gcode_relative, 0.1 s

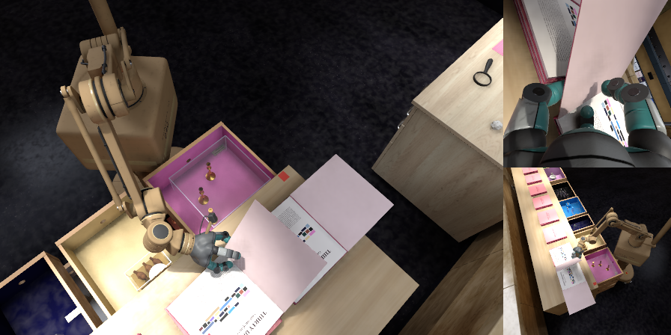R 452 -558 72, 92 -9 -38, 2 -96 28, 46, tips 0 -33 119, 29 17 120, -28 16 119. Camera 500 -816 1151, 0 45 -89, 100 4 2

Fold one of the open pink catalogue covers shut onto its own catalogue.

G91 G1 X-0.8 Y-1.2 Z8.2 A1.7 B0.5 C-2.8 S46.4
